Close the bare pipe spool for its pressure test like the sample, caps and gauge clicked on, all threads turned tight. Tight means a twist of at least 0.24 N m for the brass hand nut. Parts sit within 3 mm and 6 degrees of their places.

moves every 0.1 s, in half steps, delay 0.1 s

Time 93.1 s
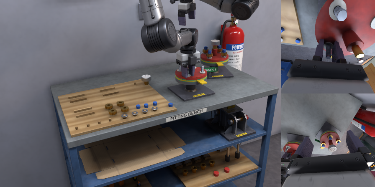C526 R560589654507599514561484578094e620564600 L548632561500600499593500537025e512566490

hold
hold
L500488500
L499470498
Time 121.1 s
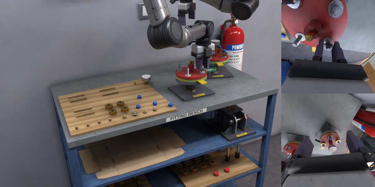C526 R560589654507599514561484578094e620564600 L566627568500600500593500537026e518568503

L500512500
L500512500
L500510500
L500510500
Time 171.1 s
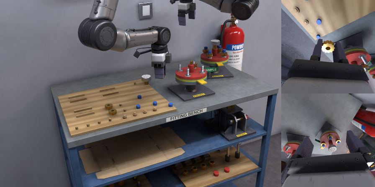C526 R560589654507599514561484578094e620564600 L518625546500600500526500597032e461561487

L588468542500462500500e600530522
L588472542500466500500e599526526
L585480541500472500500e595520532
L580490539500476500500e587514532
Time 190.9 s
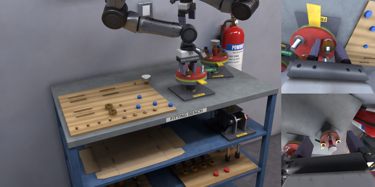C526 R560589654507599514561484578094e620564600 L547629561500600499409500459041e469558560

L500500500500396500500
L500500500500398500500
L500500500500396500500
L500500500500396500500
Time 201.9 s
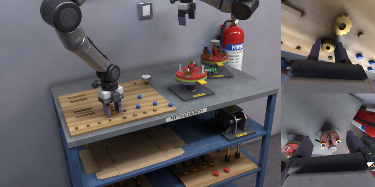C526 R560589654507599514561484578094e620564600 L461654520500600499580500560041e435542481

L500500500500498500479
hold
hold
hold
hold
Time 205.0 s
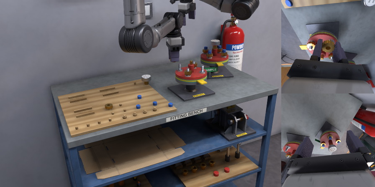C526 R560589654507599514561484578094e620564600 L535617575500600500487500599032e492571502

L527522518e524500522
L508518506
L501510502
hold
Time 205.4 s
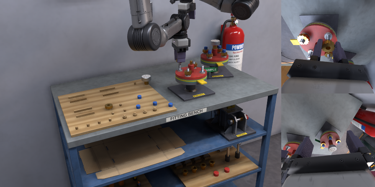C526 R560589654507599514561484578094e620564600 L541620579500600500483500599032e500571508

hold
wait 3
L500502500
L500504500
L500504500
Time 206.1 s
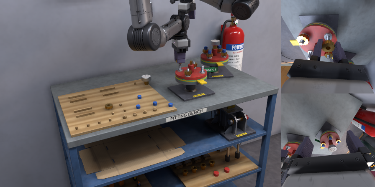C526 R560589654507599514561484578094e620564600 L540621579500600500483500599032e500571508

L500506500
L500508500
L500510500
L500510500
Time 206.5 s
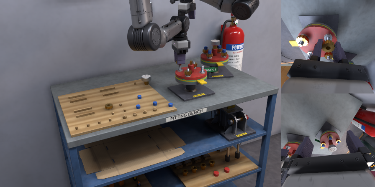C526 R560589654507599514561484578094e620564600 L540622579500600500483500599032e500571508

L500510500
L500512500
L500512500
L500510500
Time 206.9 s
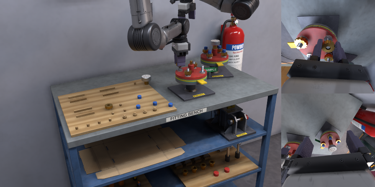C526 R560589654507599514561484578094e620564600 L540625579500600500483500599032e500571508

L500510500
L500510500
L500510500
L500506500
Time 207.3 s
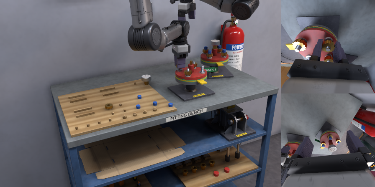C526 R560589654507599514561484578094e620564600 L541627579500600500483500599032e500571509

hold
hold
L500502500500544500500e466504520
L500502500500588500500
L500502500500606500500e432502550
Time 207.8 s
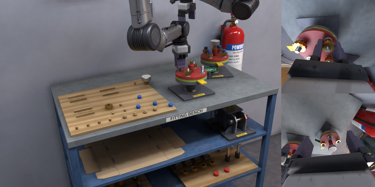C526 R560589654507599514561484578094e620564600 L540628579500600500495500600032e497572510

L500502500500608500500
L500502500502608499500
L500502500502608499500e442490559
L500502500500608500500
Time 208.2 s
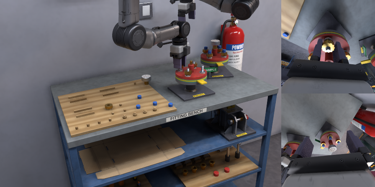C526 R560589654507599514561484578094e620564600 L540628579500600500568500573032e484571521

L503502501500608500500
L502502499500608500500e456482565
L502502499500608500500
L502502499500608500500
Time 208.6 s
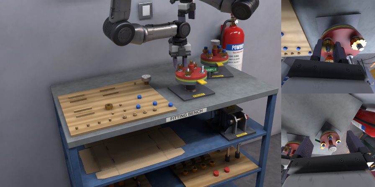C526 R560589654507599514561484578094e620564600 L540628579500600500600500502032e474568534

L502502499499608498500
L502502499500608500500e477470569
L502502499500608500500
L502502499499608498500
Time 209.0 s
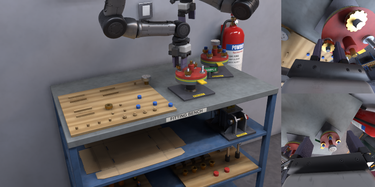C526 R560589654507599514561484578094e620564600 L540628579500600500571500430032e467563548

L502502499500606500500
L502502499500608500500e496462569
L502502499499608498500
L502502499500606500500
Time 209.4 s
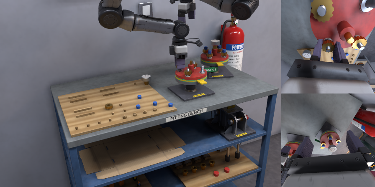C526 R560589654507599514561484578094e620564600 L540628579500600500498500400032e465555562

L502502499500606500500
L502502499500606500500
L502502499500606500500e516464549
L502502499500608500500e511480526
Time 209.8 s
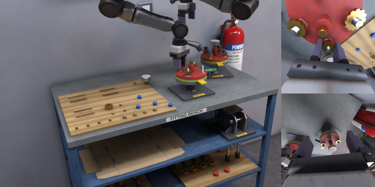C526 R560589654507599514561484578094e620564600 L540628579500600500434500425032e467546576

L502504499500598500510e509488514
L502504499500562500509
L502502499500522500500
hold
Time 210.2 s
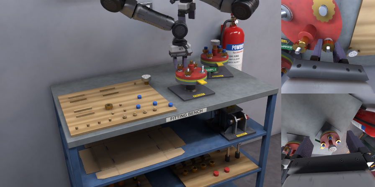C526 R560589654507599514561484578094e620564600 L540628579500600500401500489032e469542581

hold
hold
L500500500500492500500
L500500500500456500500
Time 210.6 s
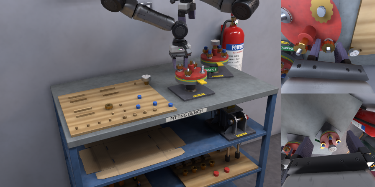C526 R560589654507599514561484578094e620564600 L541628579500600500400500493041e469542581

L500500500500414500500
L499502498500396500500
L500502500500394500500
L500500500500394500500
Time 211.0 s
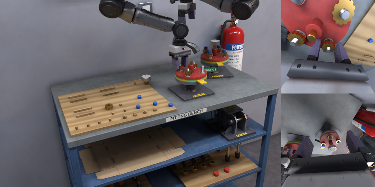C526 R560589654507599514561484578094e620564600 L541628579500600500417500444041e466549572

L500500500500394500500
L500500500500394500500
L500502500501392502500
L500500500501394502500
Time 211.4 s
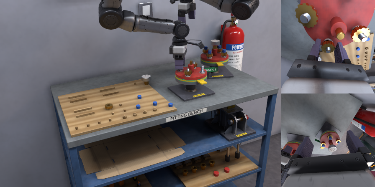C526 R560589654507599514561484578094e620564600 L541628579501600499483499401041e465558557

L500500500500394500500e515530438
L500500500500394500500
L500500500500394500500
L502500499501394502500
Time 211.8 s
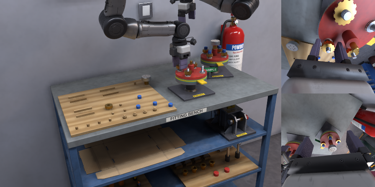C526 R560589654507599514561484578094e620564600 L540628579500600499560499420041e469565543

L500500500501394502500e533520441
L500500500502394499500
L500500500502394499500
L502502499500394500500e549514444
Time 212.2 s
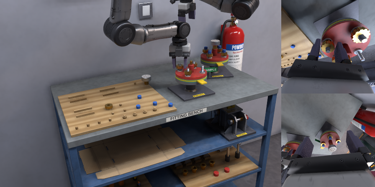C526 R560589654507599514561484578094e620564600 L540628579500600500599500487041e476569530

L502500499500394500500
L498500501501394502500
L500500500501394502500e561504450
L503500501500394500500
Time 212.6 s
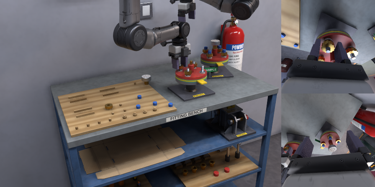C526 R560589654507599514561484578094e620564600 L540628579500600500578500563041e488572517

L501500502500394500500
L502500499500394500500e571492460
L500500500501394502500
L500498500501394502500e576484468
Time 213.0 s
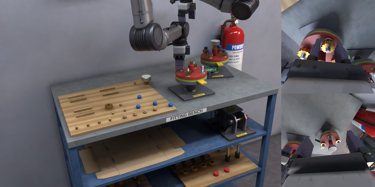C526 R560589654507599514561484578094e620564600 L541628579501600499519501598041e503571507

L502500499500402500500
L500500500500440500500
L500500500501478502500
hold
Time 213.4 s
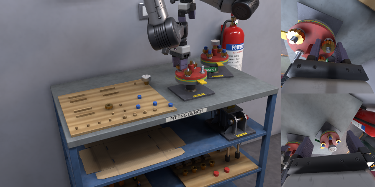C526 R560589654507599514561484578094e620564600 L541628579501600499445501584041e517568502

L500500500500502500479
hold
hold
hold
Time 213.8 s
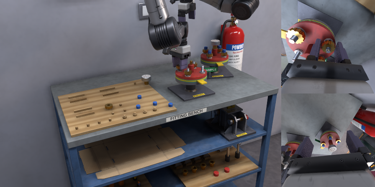C526 R560589654507599514561484578094e620564600 L540628579500600499444501583037e518568502

hold
hold
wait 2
L503500501500544500500e461510511
L503500501502590499500
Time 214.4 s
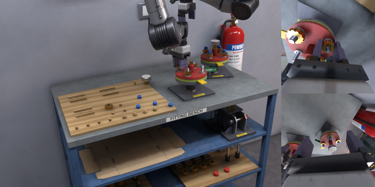C526 R560589654507599514561484578094e620564600 L540628579500600499444501583032e518568502

L503500501502606499500
L503500501500606500500e421514535
L503500501500608500500
L502500499502608499500
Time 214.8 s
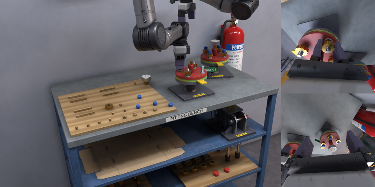C526 R560589654507599514561484578094e620564600 L540628579500600499513501599032e502571508

L502500499502606499500e430502549
L502500499500606500500
L502500499499606498500
L502500499499606498500
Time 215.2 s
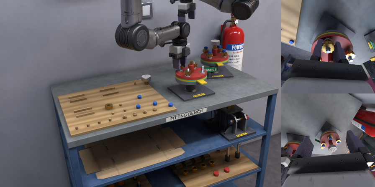C526 R560589654507599514561484578094e620564600 L540629579500600500581500559032e487572518

L502500499500608500500e446488560
L502500499500606500500
L502500499499606498500
L502500499499606498500
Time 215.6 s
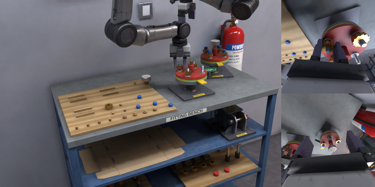C526 R560589654507599515561484578094e620564600 L540629579500600500598500482032e476569531

L502500499500606500500e465474566
L502500499500606500500
L502500499500606500500
L502500499500606500500
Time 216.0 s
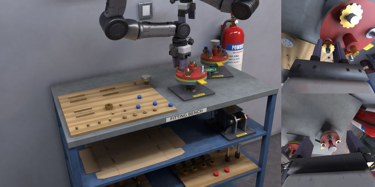C526 R560589654507599515561484578094e620564600 L540629579500600500555500416032e469564545

L502500499500606500500
L500500500500606500500
L500500500500606500500e494462570
L500500500500606500500
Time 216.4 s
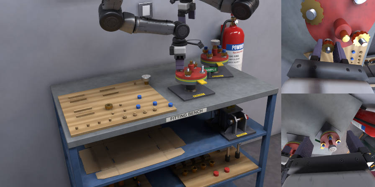C526 R560589654507599514561484578094e620564600 L540629579500600500478500402032e465557558

L502500499500608500500
L502500499500606500500
L502500499500606500500
L500500500500600500510
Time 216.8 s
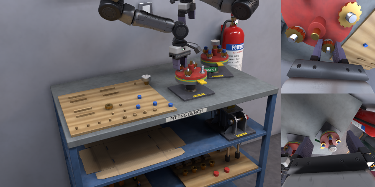C526 R560589654507599514561484578094e620564600 L540629579500600500415500448032e466549572

L500500500500560500509e510482524
L500500500500522500500
L500500500
L501500502500492500500
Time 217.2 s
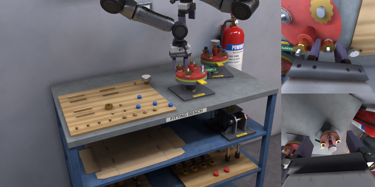C526 R560589654507599514561484578094e620564600 L540629578500600500400500494041e468544579

L501500502500454500500
L500500500500416500500
L499500498500398500500
L500500500500396500500
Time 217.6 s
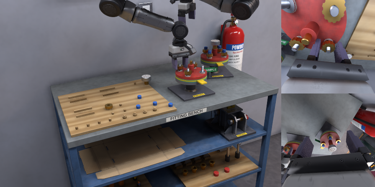C526 R560589654507599514561484578094e620564600 L541629579500600500404500471041e467548574

L500500500500396500500
L500500500500396500500
L502500499500396500500
L500500500501398502500
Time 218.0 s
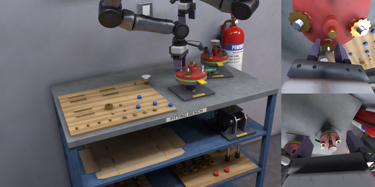C526 R560589654507599514561484578094e620564600 L540629579501600500462500408041e465557560

L500500500501396502500e515530442
L500502500500396500500
L500500500500396500500
L502500499500396500500
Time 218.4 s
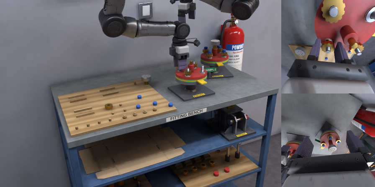C526 R560589654507599514561484578094e620564600 L540629579500600500538500408041e468563546

L502500499500396500500
L500500500500398500500e534518442
L500500500503398501500
L500500500501396502500
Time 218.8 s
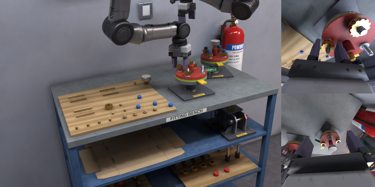C526 R560589654507599514561484578094e620564600 L541629579501600499592499462041e475569532

L502500499500396500500
L500500500500396500500e548510448
L500500500500398500500
L501500502501396502500
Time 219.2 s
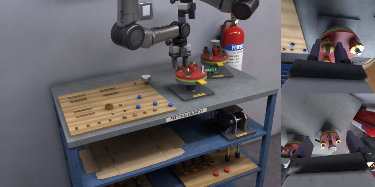C526 R560589654507599514561484578094e620564600 L541629579500600499592500538041e485571520

L502500499501396502500
L500500500502398499500e561496456
L500500500502398499500
L500500500501404502500
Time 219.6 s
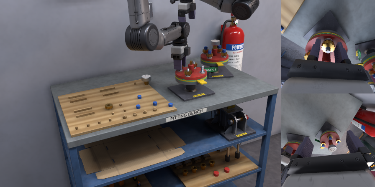C526 R560589654507599514561484578094e620564600 L541629579500600499547500588041e499571509

L502500499501440502500e542494482
L500500500500478500500
hold
L502500499500502500479
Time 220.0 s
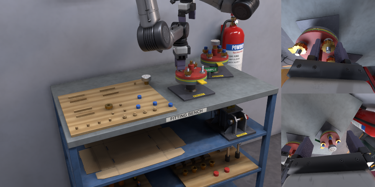C526 R560589654507599514561484578094e620564600 L540629579500600500493500600041e508570505

hold
hold
hold
hold
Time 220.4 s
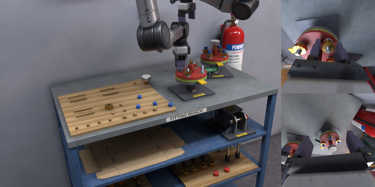C526 R560589654507599514561484578094e620564600 L540629579500600500493500600041e508570505

hold
hold
hold
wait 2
L500500500500544500500
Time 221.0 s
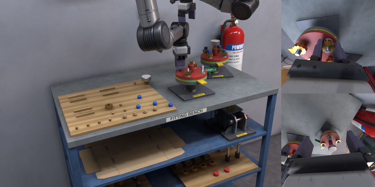C526 R560589654507599514561484578094e620564600 L540629579500600500493500600032e508570505

L500500500500586500500
L500500500500604500500e425508542
L500500500500604500500
L500500500500604500500
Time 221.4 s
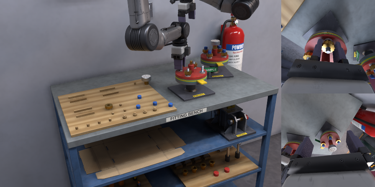C526 R560589654507599514561484578094e620564600 L540629579500600500552500585032e498572510

L500500500500604500500e437500552
L501500502500604500500
L501500502500604500500
L501500502500604500500
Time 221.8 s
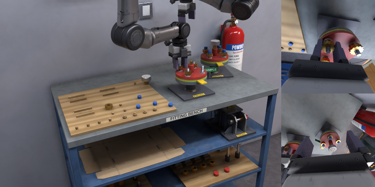C526 R560589654507599514561484578094e620564600 L540629579500600500597500524032e484571521

L503500501500604500500e451484563
L503500501500604500500
L503500501500604500500
L503500501500604500500
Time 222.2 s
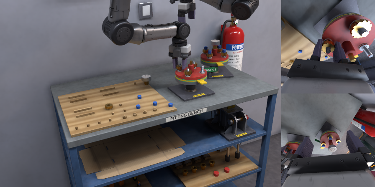C526 R560589654507599514561484578094e620564600 L540629579500600500590500457032e474568534

L503500501500604500500
L503500501500604500500e476472567
L502500499500604500500
L502500499500604500500
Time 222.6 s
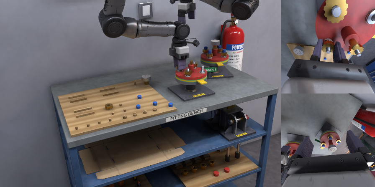C526 R560589654507599514561484578094e620564600 L540629579500600500524500403032e468563547

L502500499500604500500
L502500499500604500500
L502500499500604500500
L502500499500604500500e503458566
